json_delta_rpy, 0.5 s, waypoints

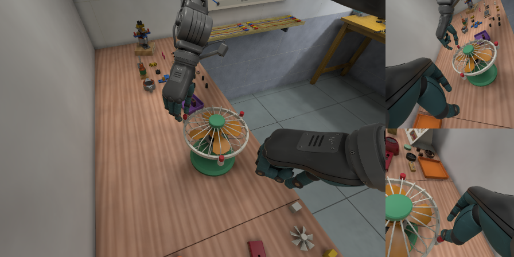R 474 -62 191, -1 0 -100, 74 67 -1, 10, tips 16 30 124, 15 67 125, 7 43 74, -10 40 66. L 385 213 268, -1 1 -100, -53 85 1, 18, tips 15 -23 125, 15 -70 125, 6 -43 74, -10 -40 66. Base. Camera 568 296 560, -21 -61 -76, -94 34 -1

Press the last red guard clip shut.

{"right": {"position": {"x": -57.2, "y": -97.0, "z": 56.7}, "rotation": {"roll": 0.1, "pitch": -0.6, "yaw": 9.6}, "grip": 0.13, "thumb": {"thumb_x": -1.0, "thumb_y": -3.0, "thumb_z": 0.0}, "index": {"index_x": -0.2, "index_y": -0.5, "index_z": 0.5}, "middle": {"middle_x": -0.4, "middle_y": -0.1, "middle_z": -0.4}, "ring": {"ring_x": 0.0, "ring_y": 0.0, "ring_z": 0.1}}, "left": {"position": {"x": 0.9, "y": -0.4, "z": 0.4}, "thumb": {"thumb_x": -0.2, "thumb_y": -0.1, "thumb_z": 0.0}, "index": {"index_x": -0.1, "index_y": 0.5, "index_z": -0.1}, "middle": {"middle_x": -0.1, "middle_y": -0.2, "middle_z": -0.5}, "ring": {"ring_x": 0.0, "ring_y": 0.2, "ring_z": -0.6}}, "base": {"forward": 0.0, "left": 0.1, "turn_left": 0.0}}
